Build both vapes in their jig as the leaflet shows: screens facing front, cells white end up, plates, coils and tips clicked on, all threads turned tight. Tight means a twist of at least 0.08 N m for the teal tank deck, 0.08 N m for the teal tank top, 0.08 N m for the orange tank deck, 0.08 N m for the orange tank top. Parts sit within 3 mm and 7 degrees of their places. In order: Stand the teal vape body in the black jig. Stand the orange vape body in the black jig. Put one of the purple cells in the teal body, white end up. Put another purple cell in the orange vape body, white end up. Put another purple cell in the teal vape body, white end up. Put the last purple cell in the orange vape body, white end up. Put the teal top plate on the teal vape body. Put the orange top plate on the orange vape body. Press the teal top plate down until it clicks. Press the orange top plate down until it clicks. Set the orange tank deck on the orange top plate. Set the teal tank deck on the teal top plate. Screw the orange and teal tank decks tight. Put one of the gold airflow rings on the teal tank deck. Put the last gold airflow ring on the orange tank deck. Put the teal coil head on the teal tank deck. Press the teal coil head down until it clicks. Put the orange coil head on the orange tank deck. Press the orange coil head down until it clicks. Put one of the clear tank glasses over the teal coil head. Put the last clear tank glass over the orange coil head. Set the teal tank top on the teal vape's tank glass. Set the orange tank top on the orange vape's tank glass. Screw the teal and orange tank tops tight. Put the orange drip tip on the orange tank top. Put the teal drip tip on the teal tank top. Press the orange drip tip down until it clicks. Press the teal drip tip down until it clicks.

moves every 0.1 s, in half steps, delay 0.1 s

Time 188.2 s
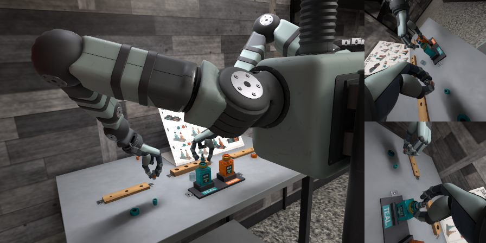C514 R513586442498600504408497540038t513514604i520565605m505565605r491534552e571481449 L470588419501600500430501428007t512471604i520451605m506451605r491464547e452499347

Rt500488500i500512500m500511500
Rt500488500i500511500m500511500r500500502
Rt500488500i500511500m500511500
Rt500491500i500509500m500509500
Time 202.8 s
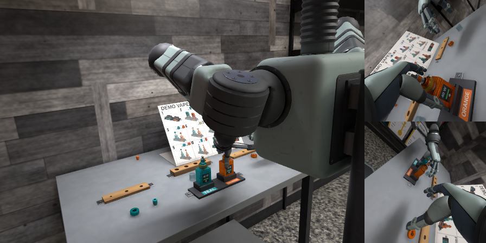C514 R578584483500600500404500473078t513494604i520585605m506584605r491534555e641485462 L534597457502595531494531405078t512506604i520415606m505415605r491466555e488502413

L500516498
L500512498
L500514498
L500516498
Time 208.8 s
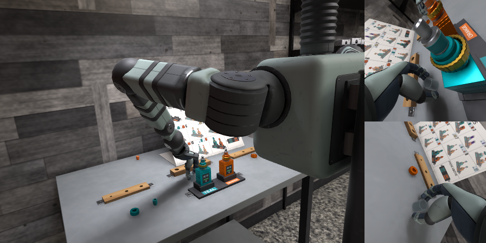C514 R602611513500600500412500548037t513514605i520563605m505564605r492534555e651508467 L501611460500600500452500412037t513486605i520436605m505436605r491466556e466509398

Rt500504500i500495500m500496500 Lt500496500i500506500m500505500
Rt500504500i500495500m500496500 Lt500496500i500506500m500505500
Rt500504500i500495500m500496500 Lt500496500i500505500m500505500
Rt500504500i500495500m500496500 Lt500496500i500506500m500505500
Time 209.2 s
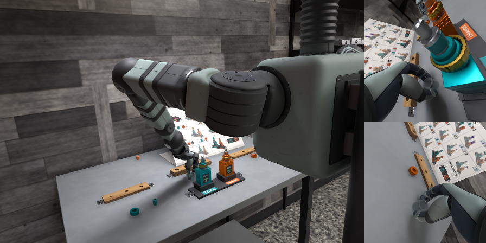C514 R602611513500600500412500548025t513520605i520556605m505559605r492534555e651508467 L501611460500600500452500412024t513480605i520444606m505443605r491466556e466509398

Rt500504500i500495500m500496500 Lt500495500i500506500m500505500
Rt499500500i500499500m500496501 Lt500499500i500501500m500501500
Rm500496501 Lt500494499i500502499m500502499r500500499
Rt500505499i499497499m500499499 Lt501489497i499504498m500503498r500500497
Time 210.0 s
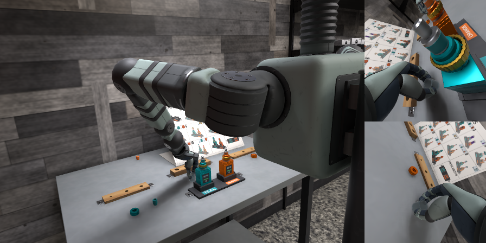C514 R602611513500600500412500548021t513522605i520554606m505556605r492534554e651508467 L501611460500600500452500412020t513478605i520446605m506445605r491466553e466509398

R498462496500498500500r500500498e513482489 L500470498r500500498e495486490
R483440479500486500500i499494498r500500498 L500442494500494500500
R461430448500464500500t501509498r500500498 L501418488500480500500r500500498
R440432423500446500500m500496499r500500498 L505400482500466500500
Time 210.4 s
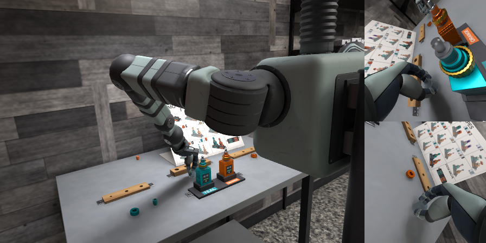C514 R600603511500600500409500542020t513522605i521554606m505556605r492534551e653502463 L501603460500600500455500411020t513478605i520446605m506446606r492466551e465502394

R431436412500438500500r500500498 L509392478500456500500
R427440410500436498500t501511497i498494498r500501498 L515392473500448500500r500499498
R431444414500436500500t502512497i498493498m499495498r500501498 L522398461500444502500
R440452427500446500500 L529422445500446502500
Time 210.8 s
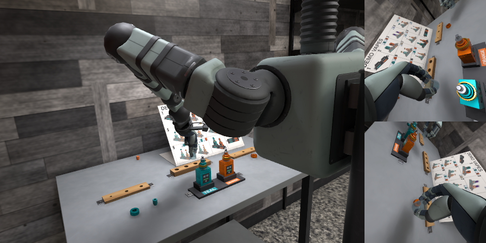C514 R586590493500600500400500498020t513522604i520554605m506555605r492535549e646489463 L504581455500600500487500401020t513478605i520446605m506446606r491465549e471483387

R457464446498460500500r500501499 L540458430500452500500
R474478467498476500500e482488501 L535494436500464500500r500499499
R489490483 L522518459500478500500
L511524481
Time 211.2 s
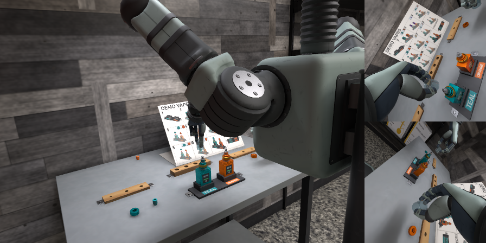C514 R578583483500600500404500473020t513522604i520554605m505555605r492536547e641486462 L511574443500600501517501401020t513478605i520446605m506446606r491464547e482473389

hold
L498504496
hold
hold
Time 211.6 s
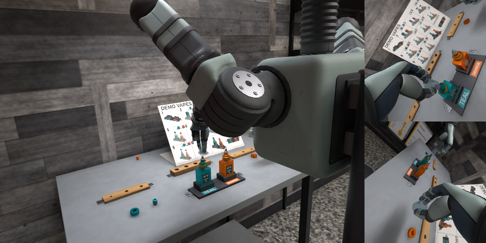C514 R578583483500600499404500473020t513522604i520554605m505555605r492536547e641486462 L512576442500600500519500402020t513478605i520446605m506446606r491464547e483474391

Rt500511497m500496499
hold
L500500498
hold
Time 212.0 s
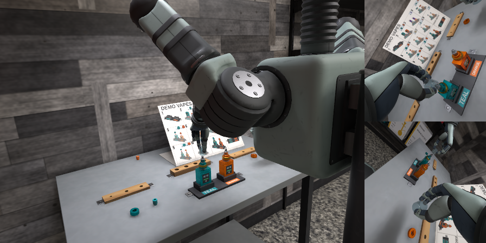C514 R578583483500600500404500473020t513522604i520554605m505555605r492536547e641486462 L512576441500600500519500402020t513478605i520446605m506446606r491464547e483474391

hold
L500498496
hold
hold
L498502500500500504500
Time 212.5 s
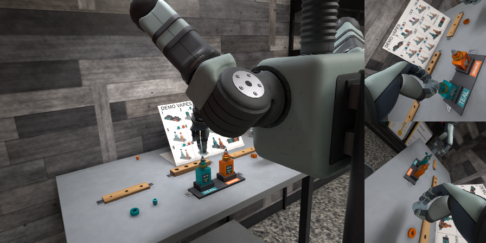C514 R578583483500600500404500473020t512522604i520554605m505555605r492536547e641486462 L512576441500600500519500402020t513478605i520446605m506446606r491464547e483474391

L498506502502500508500
L498526500502500508500e510520533
L500544498
L498538498
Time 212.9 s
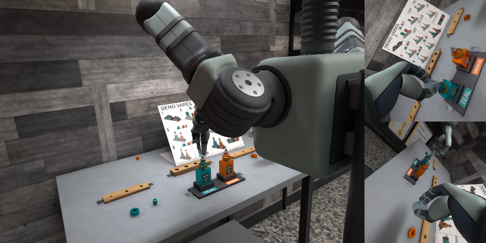C514 R578583483500600500404500473020t512522604i520554605m505555605r492536547e641486462 L512582442495600501519501402020t513478605i520446605m506446606r491464547e485477397

L498522498
L498512496
L500510494
L500506496
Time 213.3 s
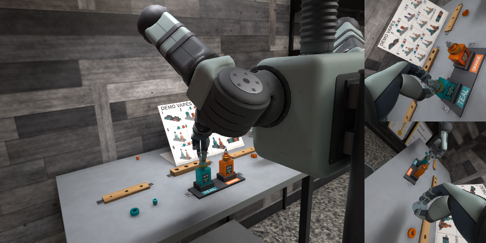C514 R578583483500600500404500473020t512522604i520554605m505555605r492536547e641485462 L512586442495600501519502402020t513478605i520446605m506446606r491464547e485480399

hold
L500500498
hold
R496498496 Lt501491498i499504499m499505498
R485494487500510500500 Lt500497500i500501500m500502500
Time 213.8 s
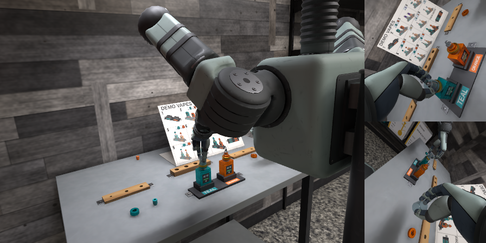C514 R578583483500600500404500473020t512522604i520554605m505555605r492536547e641486462 L512586442495600501519502402020t513478605i520446605m506446605r491464547e485481400

R465490476500522500500 Lt500501500i500499500m500499500
R444482461500536500500
R427478448502548500500 Li500499500m500499500
R413474439502556502500 L498498496t500501500i500499500m500499500
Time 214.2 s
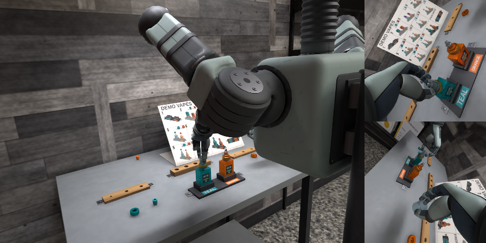C514 R565580475500600500400500503020t512522604i520554605m505555605r492536547e638483462 L512586442495600501519502402023t513480605i520445605m506444606r491464547e485481400

R407474437500558502500 L498494496t500503500i500497500m500497500
R407474439500558500500 L498478496t500507500i500493500m500491500r500501502
R409474439500558500500 L496460496500502500500t500505500i500493500r500501504
R413476437500556502500 L473450485500516498500t500502500m500495500r500501504
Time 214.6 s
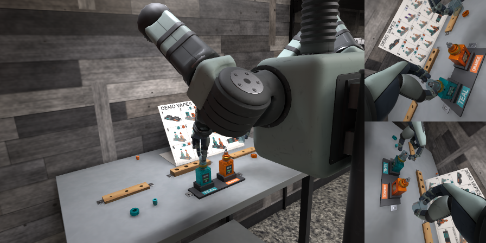C514 R546575463501600500410501543020t512522604i520554605m505555605r492536547e614472458 L511580442495600501517501402036t513486605i520438605m506436606r492465550e485477396

R421482442498550504500 L446452467498534498500r500501505
R442498457498536502500 L426474456498548496500i500499500r500501504
R467514476500520500500 L420502454498556496500r500501504
R488520491500510500500 L416518455498560498500e406588355
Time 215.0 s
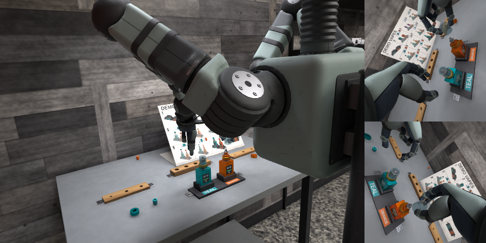C514 R536575455500600500421500561020t512522604i520554605m505555605r492536547e590466446 L497576434498600500488500401036t513485605i520437605m506436606r492466554e461483368

L412522455498564498500r500500501
L412520451500566498500
L415520449500564498500
L426516456500554498500
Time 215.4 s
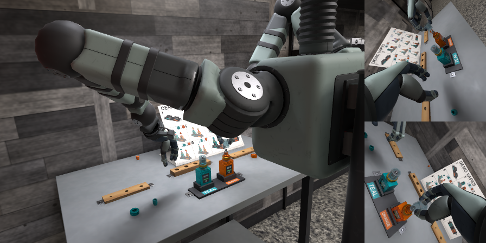C514 R536577456500600500422500563020t512522604i520554605m505555605r492536547e587467446 L476582423500600500441500419036t513485605i520437605m506436606r492466555e452497345

L446512467500540498500
L469506482500524500500
L488502493
hold
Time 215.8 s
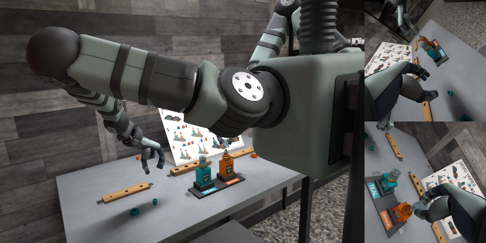C514 R536577456500600500422500563020t512522604i520554605m505555605r492536547e587467446 L470583419501600501430501428036t513485605i520437605m506436606r492466555e452498344

L504498498
hold
hold
hold
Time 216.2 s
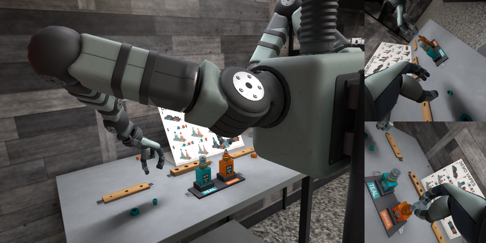C514 R536577456500600500422500563020t512522604i520554605m505555605r492536547e587467446 L470583419500600501430501428036t513485605i520437605m506436606r492466555e452498344

R504500502 L504498500
hold
hold
R504498498 L504498500
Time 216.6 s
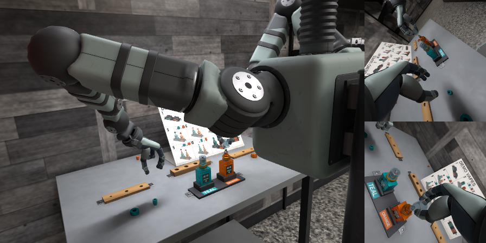C514 R536577456500600500422500563020t512522604i520554605m505555605r492536547e588467446 L470583419500600500430500428036t513485605i520437605m506436606r492466555e452498344

hold
R502500498
R502512498500500502500
R502526498500500504500
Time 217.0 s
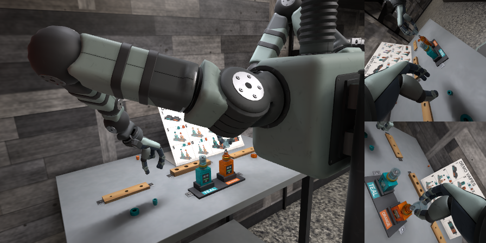C514 R536578456500600500422500563020t512522604i520554605m505555605r492536547e587468447 L470583419500600500430500428036t513485605i520437605m506436606r492466555e452498344

R502530498
R502528498500500502500
R502518498500500502500
R504508498
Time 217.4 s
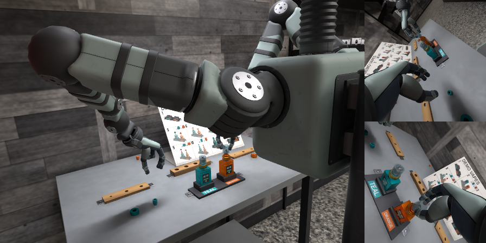C514 R536583456498600500422499563020t512522604i520554605m505555605r492536547e583472450 L470583420500600500430500428036t513485605i520437605m506436606r492466555e452498344

R504506498
R504510498
R502512498
R502510500
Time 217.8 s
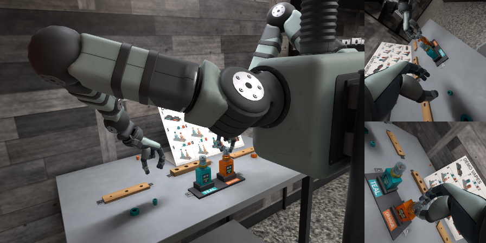C514 R536585456498600500422498563020t512522604i520554605m505555605r492536547e582474451 L470583419500600500430500428036t513485605i520437605m506436606r492466555e452498344

R502506500
Ri499492498m501495498
hold
hold
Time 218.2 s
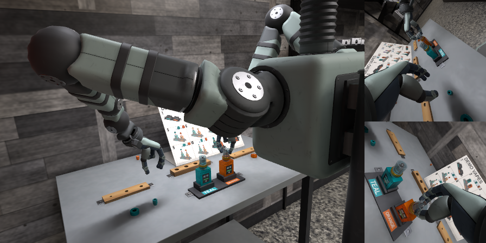C514 R536586456498600500422498563020t512522604i520554606m506555605r492536547e582474451 L470583420500600500430500428036t513485605i520437605m506436606r492466555e452498344

Rt501508498i499494498m500496498 L492512492500490500500t500501500i500499500m500499500
Rt500503500i500498500m500499500 L479530485500478500500t500503500i500496500m500497500
Rt500500499i500501500m500501500 L463548474500464500500
Rt500499500 L452560469500454500500
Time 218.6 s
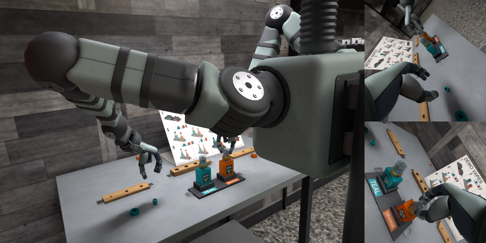C514 R536586456498600500422498563022t512521605i520554606m506556605r492536547e582474451 L466589417500600500442501419041t513487605i520434605m506434606r492466555e451502339

Ri500501500m500501500 L448566465500452500500
R504494498t500499500i500501500m500501500 L452564467500454502500e498556458
R506476502t500497500i500503500m500503500 L463550474500462502500
R513458513t500494500i500508500m499507500r500499502 L475532483500474502500
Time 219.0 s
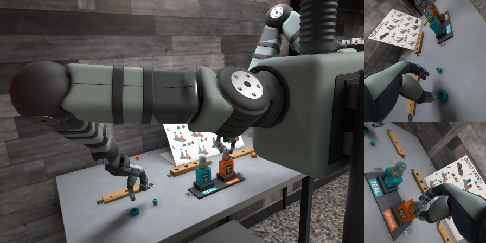C514 R536584456498600500422499563025t512519604i520556606m506558605r492536547e583473451 L455602410500600500471500404042t513488605i520433605m506433606r492466555e451513330

R538462542500496500500t500492500i500511500m500510500r500499504 L490516491500486500500
R562482571500492500500r500498505e621508553 L500504496
R577514590500492500500m500504500r500499505e628538569
R583538595500492498500r500500504e619558564
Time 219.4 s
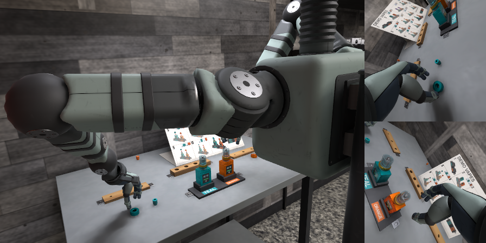C514 R549582471498600499419499559043t512512604i520567606m506567605r492534553e605474459 L454604409500600500477500403042t513488605i520433605m506433606r492466555e451515329

R581550592502490498500r500500503e603564552
R581552590502490498500e592564539
R581552590502490498500e579562528
R581550590502490498500
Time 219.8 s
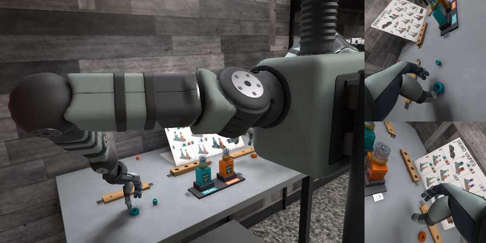C514 R565593490499600500415499553043t512511604i520567606m505567605r492534555e625486468 L454604409500600500476500403042t513488605i520433605m506433606r492466555e451515329

R577550588502490498500
R572546580502492498500
R551544555
R528540530500498500500
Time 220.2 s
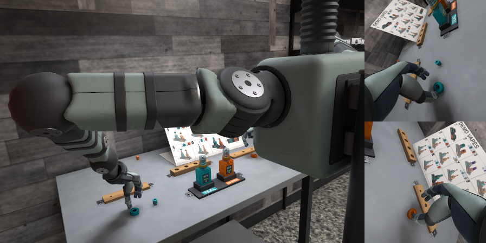C514 R577603505500600500413500549043t512511604i520567606m505567605r492534555e633496471 L454604409500600500476500403042t513488605i520433605m506433606r492466555e451515329

R511524511500498500500
hold
R500498498
hold
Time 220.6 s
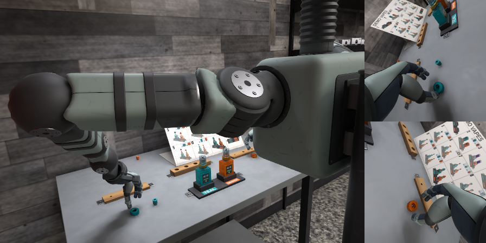C514 R578605505500600500412500548043t512511604i520567606m505567605r492534555e633499472 L454604409500600500476500403042t513488605i520433605m506433606r492466555e451515329

hold
hold
R498518498 L500518498
R494534498 L500536496
R496540498 L500544496
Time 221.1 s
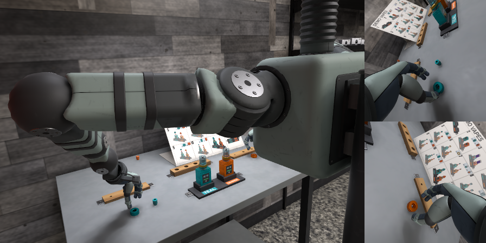C514 R577608505500600500412500548043t512511604i520567606m505567605r492534555e631502473 L454608409500600500476500403042t513488605i520433605m506433606r492466555e450515331

R498534498 L500536498
R500520498 L502520498
L502506498
hold
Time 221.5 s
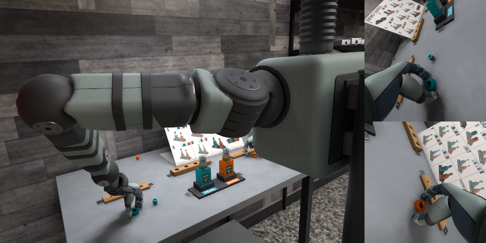C514 R577613505500600500412500548043t512511604i520567606m505567605r492534555e629505475 L454613409500600500476500403042t513488605i520433605m506433606r492466555e449516335

hold
hold
R502500500
L500498498
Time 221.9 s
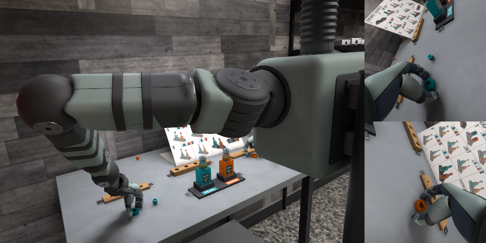C514 R577613505500600500412500548043t512511604i520567606m505567605r492534555e629505475 L454614409500600500476500403042t513488605i520433605m506433606r492466555e449516335

hold
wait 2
Rt500504500i500496499m500497500 Lt500495500i500504500m500505500
Rt500505500i500494499m500495500 Lt500494500i500505500m500506500
Rt500505500i500495500 Lt500494500i500505500m500506500
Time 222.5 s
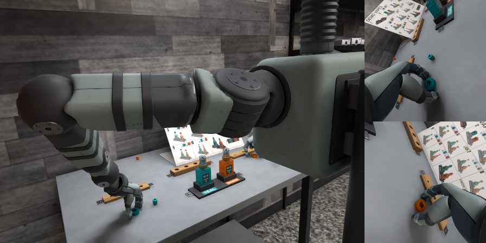C514 R577613505500600500412500548040t512513604i520565605m505566605r492534555e629505475 L453613409500600500476500403038t513486605i520435605m506435606r492466555e450516335

Rt500504500i500496500m500495500 Lt500495500i500505500m500506500
Rt500504500i500496500m500495500 Lt500495500i500505500m500506500
Rt500504500i500495500m500495500 Lt500495500i500505500m500506500
Rt500504500i500496500m500495500 Lt500495500i500505500m500507499
